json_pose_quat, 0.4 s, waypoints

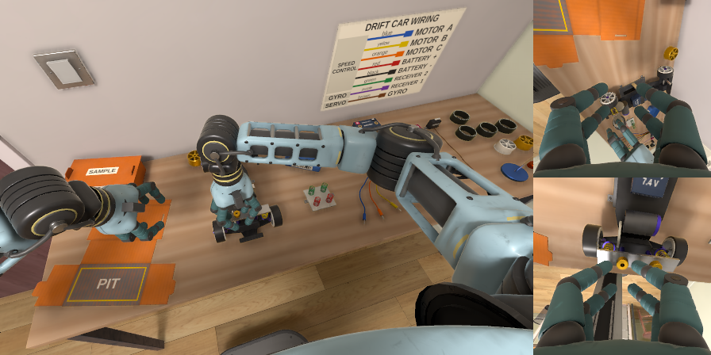R 407 -40 138, -17 -3 -98, 14 -99 0, 24, tips 19 -20 130, 19 20 131, -19 16 130, -19 -15 131. L 437 134 203, 37 -27 -89, 87 -23 43, 36, tips 19 26 131, 19 -26 131, -19 -26 131, -19 26 131. Base. Head -17 53. Camera 125 -21 656, 58 -18 -80, -29 -96 0
{"right": {"position": [0.407, -0.040, 0.138], "rotation": [0.007, 0.994, 0.070, -0.087], "gripper": 0.024, "thumb": [0.019, -0.020, 0.130], "index": [0.019, 0.020, 0.131], "middle": [-0.019, 0.016, 0.130], "ring": [-0.019, -0.015, 0.131]}, "left": {"position": [0.437, 0.134, 0.203], "rotation": [0.223, 0.780, 0.581, 0.070], "gripper": 0.036, "thumb": [0.019, 0.026, 0.131], "index": [0.019, -0.026, 0.131], "middle": [-0.019, -0.026, 0.131], "ring": [-0.019, 0.026, 0.131]}, "base": [0.000, 0.000, 0.000], "head": [-0.299, 0.920]}

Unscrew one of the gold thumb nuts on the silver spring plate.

{"right": {"position": [0.413, -0.025, 0.138], "rotation": [-0.037, 0.897, -0.433, -0.078], "gripper": 0.023, "thumb": [0.019, -0.020, 0.131], "middle": [-0.019, 0.019, 0.131], "ring": [-0.019, -0.020, 0.131]}, "left": {"position": [0.437, 0.134, 0.202], "rotation": [0.223, 0.780, 0.581, 0.071], "index": [0.019, -0.027, 0.131]}}
